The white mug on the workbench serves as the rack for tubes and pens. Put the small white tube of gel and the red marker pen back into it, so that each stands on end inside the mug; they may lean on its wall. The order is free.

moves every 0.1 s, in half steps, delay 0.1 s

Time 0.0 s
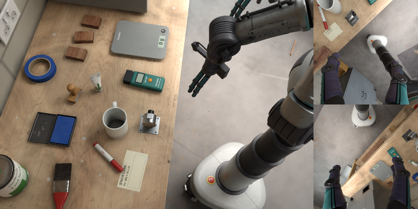C564 R565649398500600500421500439083t500450596i508549597m492549597e620596393 L535656343500600500579500561083t500550596i508451597m492451597e584587336

hold
R500502500 L500502500
R500512500e500512500 L500512500e500512500
R501524498e500526500 L500524500e500526500
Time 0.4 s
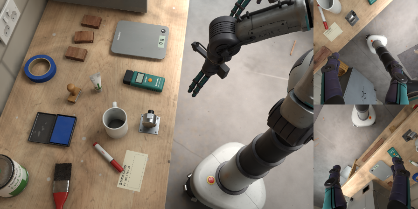C564 R565649398500600500421500439083t500450596i508549597m492549597e620596393 L535656343500600500579500561083t500550596i508451597m492451597e584587336

R501534498e500536500 L500534500e503538499
R500544500e500542500 L500544500e500542500
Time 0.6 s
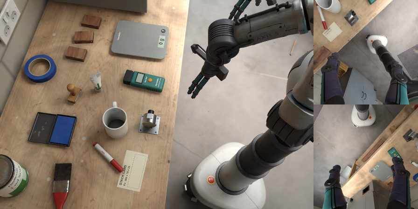C564 R565652398500600500421500439083t500450596i508549597m492549597e620599393 L535659343500600500579500561083t500550596i508451597m492451597e584590336

R500554500e499544502 L500554500e495544502
R500548500e499542502 L501548498e497542501
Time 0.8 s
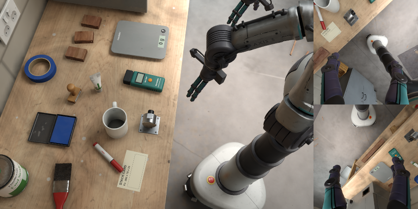C564 R565657398500600500421500439083t500450596i508549597m492549597e620604393 L535664343500600500579500561083t500550596i508451597m492451597e584594336

R500540500e500540500 L501540498e500540500
R500538500e500540500 L500538500e500540500
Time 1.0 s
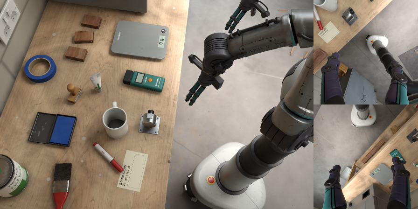C564 R565663398500600500421500439083t500450596i508549597m492549597e619609393 L535670343500600500579500561083t500550596i508451597m492451597e583599336

R500540500e500540500 L502540501e500540500
R500538500e500540500 L502540501e501540498
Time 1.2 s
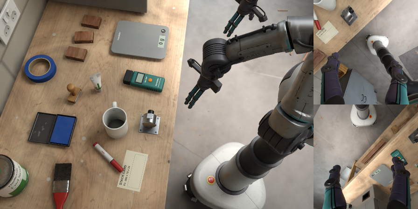C564 R565667398500600500421500439083t500450596i508549597m492549597e619613393 L535674343500600500579500561083t500550596i508451597m492451597e583603336

R503540499e500540500 L500540500e500540500
R503540499e500540500 L501540498e500540500
